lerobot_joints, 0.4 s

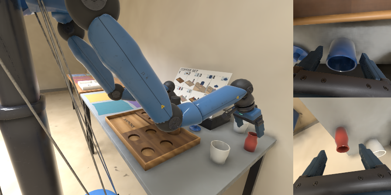R joints 14 28 83 0 -81 1, 687 -370 920, 48 -13 -87, 26 97 0, 82. L joints -20 26 75 -2 -80 5, 634 24 835, 33 -9 -94, 26 97 0, 94. Torso joints 672. Base. Camera -14 -579 1233, 53 80 -30, 84 -55 2
{"right_j1.pos": 14.1, "right_j2.pos": 28.3, "right_j3.pos": 82.7, "right_j4.pos": -0.4, "right_j5.pos": -81.1, "right_j6.pos": 0.8, "right_grip.pos": 87, "left_j1.pos": -19.7, "left_j2.pos": 25.7, "left_j3.pos": 74.5, "left_j4.pos": -1.6, "left_j5.pos": -80.3, "left_j6.pos": 4.7, "left_grip.pos": 100, "t1.pos": 672.3, "forward.pos": 0.0, "left.pos": 0.0, "turn_left.pos": 0.0}

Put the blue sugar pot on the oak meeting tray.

{"right_j1.pos": 14.1, "right_j2.pos": 28.3, "right_j3.pos": 82.7, "right_j4.pos": -0.4, "right_j5.pos": -81.1, "right_j6.pos": 0.8, "right_grip.pos": 87, "left_j1.pos": -19.7, "left_j2.pos": 25.7, "left_j3.pos": 74.4, "left_j4.pos": -1.6, "left_j5.pos": -80.2, "left_j6.pos": 4.7, "left_grip.pos": 94, "t1.pos": 672.3, "forward.pos": -0.2, "left.pos": 0.0, "turn_left.pos": 0.0}
